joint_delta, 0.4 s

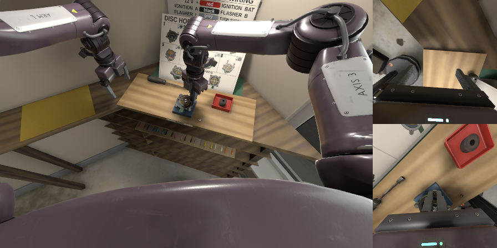R joints 99 13 -114 71 -72 15 24, 566 -78 76, 0 0 -100, -83 -56 0, 9. L joints 108 23 -129 61 -69 29 14, 625 248 114, 0 0 -100, 92 -40 0, 110. Torso joints 756. Base. Camera 125 -5 590, 50 -5 -86, -9 -100 0

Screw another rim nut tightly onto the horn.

R498503506501494495900491 L501500500500499500500500 B500500500
